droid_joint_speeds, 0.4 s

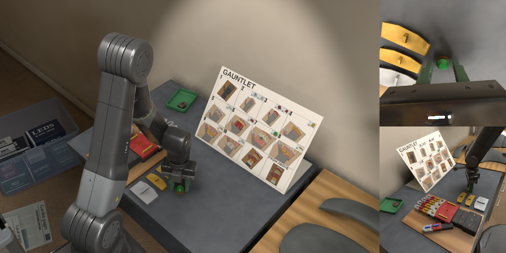R joints -20 39 115 0 26 -15, 407 59 11, 0 0 -100, 58 -82 0, 42. Torso joints 446. Base. Camera -113 -556 1057, 49 53 -69, 73 -68 0

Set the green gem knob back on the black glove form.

[0.00, 0.05, 0.01, 0.00, -0.05, 0.00, 0.62, 0.000, 0.000, 0.000, 0.000]
